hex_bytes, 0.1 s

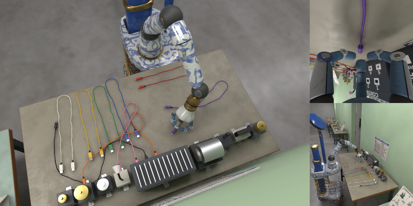R 131 1051 315, -34 83 -44, 43 -28 -86, 28, tips 0 -23 133, 20 12 133, 18 -11 95. Base. Camera 1086, 2 92 40, 100 -2 0

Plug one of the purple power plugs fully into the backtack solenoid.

7ED7FB841800800800CCB800800800800800800800800800800800800
